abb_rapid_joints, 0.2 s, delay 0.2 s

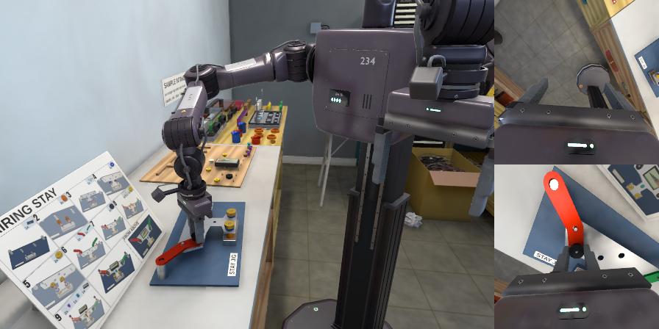R joints 78 40 -96 87 -75 -9 145, 500 -201 938, 0 0 -100, -14 -99 0, 27. L joints -25 138 34 104 -77 40 134, 460 304 1248, 0 0 -100, 0 -100 0, 110. Torso joints 849. Base. Camera 880 428 1441, -62 -69 -39, -74 67 -2
T_ROB_R: MoveAbsJ [77.9,39.8,-96.2,86.8,-75.5,-8.6,144.6], vmax, fine, tool0;
T_ROB_R: g_MoveTo 26.8;
T_ROB_L: MoveAbsJ [-24.7,137.7,34.0,104.3,-76.9,40.5,133.6], vmax, fine, tool0;
T_ROB_L: g_MoveTo 110.0;
Set_torso [848.6];
Set_base [0.0,0.0,0.0];

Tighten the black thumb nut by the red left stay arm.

T_ROB_R: MoveAbsJ [77.7,40.2,-95.9,87.2,-75.2,-8.7,145.4], vmax, fine, tool0;
T_ROB_R: g_MoveTo 40.6;
T_ROB_L: MoveAbsJ [-24.6,137.6,34.0,104.3,-77.0,40.5,133.6], vmax, fine, tool0;
Set_base [0.1,0.1,0.0];
